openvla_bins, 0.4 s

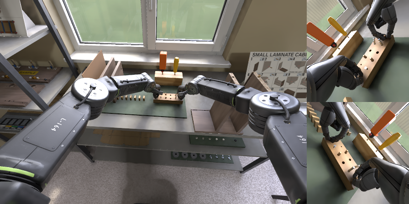R 165 -25 783, 0 68 73, -27 -71 65, 1, tips 13 34 103, 19 48 105, 5 47 104, -8 33 51, -17 33 46. L 15 -33 792, 0 68 73, -41 66 -62, 1, tips 13 -34 103, 20 -46 105, 5 -48 104, -8 -34 49, -18 -33 45. Base. Head 4 47. Camera 1350, 0 -68 -73

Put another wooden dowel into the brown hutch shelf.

128 123 122 128 128 128 0 128 128 128 128 128 128 128 128 128 128 129 127 128 129 127 129 123 123 128 128 128 0 128 128 128 128 128 128 128 128 128 128 128 128 128 128 128 128 128 128 128 128
